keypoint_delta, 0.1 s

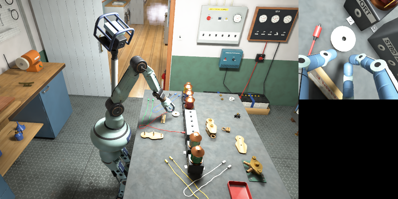R 215 1108 1448, 54 84 12, 32 -6 -95, 18, tips 0 -32 146, 8 5 146, -9 5 147. Base. Camera 1196, 1 57 82, 100 -1 0

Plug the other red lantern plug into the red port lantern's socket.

R494510543489501510496501513t500500500i500500500m500500500 B500500500
